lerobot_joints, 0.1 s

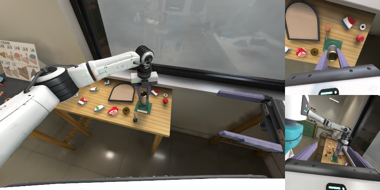R joints -24 31 48 123 -50 89 -70, 300 -264 1064, 34 94 -7, 93 -33 19, 128. L joints 81 3 -83 67 -101 92 68, 512 -18 886, 0 0 -100, 9 -100 0, 36. Torso joints 360. Base. Camera 148 -2 1326, 66 -2 -75, -2 -100 0
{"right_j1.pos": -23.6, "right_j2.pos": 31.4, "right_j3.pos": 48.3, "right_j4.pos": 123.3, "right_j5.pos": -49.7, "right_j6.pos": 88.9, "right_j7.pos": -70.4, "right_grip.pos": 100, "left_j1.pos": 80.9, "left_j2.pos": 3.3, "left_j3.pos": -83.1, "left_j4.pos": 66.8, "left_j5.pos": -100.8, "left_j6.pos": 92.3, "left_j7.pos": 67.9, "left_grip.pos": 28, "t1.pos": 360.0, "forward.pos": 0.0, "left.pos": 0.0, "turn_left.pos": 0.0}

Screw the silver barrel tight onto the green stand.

{"right_j1.pos": -23.7, "right_j2.pos": 31.4, "right_j3.pos": 48.4, "right_j4.pos": 123.4, "right_j5.pos": -49.7, "right_j6.pos": 88.9, "right_j7.pos": -70.4, "right_grip.pos": 100, "left_j1.pos": 81.5, "left_j2.pos": 4.0, "left_j3.pos": -84.3, "left_j4.pos": 67.8, "left_j5.pos": -99.5, "left_j6.pos": 91.3, "left_j7.pos": 42.5, "left_grip.pos": 0, "t1.pos": 360.0, "forward.pos": -0.2, "left.pos": 0.0, "turn_left.pos": 0.0}
